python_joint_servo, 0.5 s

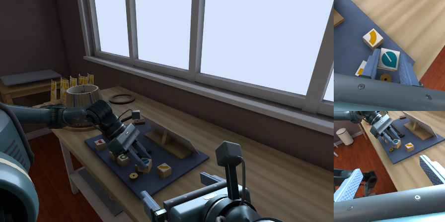R joints -13 58 43 119 -52 86 -46, 332 -307 224, 27 88 -40, 95 -31 -2, 110. L joints 59 24 -66 115 -129 72 24, 438 -59 86, 36 -56 -75, -84 -54 1, 35. Torso joints 290. Base. Camera 128 -500 502, 62 67 -41, 74 -68 0
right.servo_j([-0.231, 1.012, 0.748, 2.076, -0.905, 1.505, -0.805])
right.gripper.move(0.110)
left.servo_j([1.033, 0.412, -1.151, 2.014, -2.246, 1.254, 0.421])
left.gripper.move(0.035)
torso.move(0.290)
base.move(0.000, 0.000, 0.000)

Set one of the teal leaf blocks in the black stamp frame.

left.servo_j([1.025, 0.462, -1.110, 2.100, -2.426, 1.435, 0.743])
left.gripper.move(0.000)
